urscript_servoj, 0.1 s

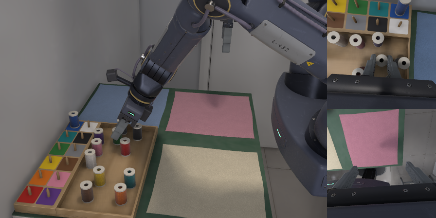R joints -18 2 -7 126 -23 58 25, 315 -203 221, 0 0 -100, 0 -100 0, 110. L joints -8 60 13 94 -95 35 92, 587 45 42, 50 0 -87, 0 -100 0, 24. Torso joints 541. Base. Camera 365 810 570, 11 -86 -50, -99 -13 1
servoj([-0.3167, 0.0432, -0.1198, 2.2006, -0.4036, 1.0083, 0.4333]) # right
rq_move(0) # right
servoj([-0.1345, 1.0542, 0.2304, 1.6321, -1.6511, 0.6047, 1.6114]) # left
rq_move(198) # left
set_torso([0.541])
set_base([0.000, 0.000, 0.0000])

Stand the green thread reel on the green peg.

servoj([-0.1373, 0.9889, 0.2583, 1.6461, -1.5618, 0.6309, 1.5259]) # left
rq_move(205) # left
set_base([0.000, 0.000, 0.0002])
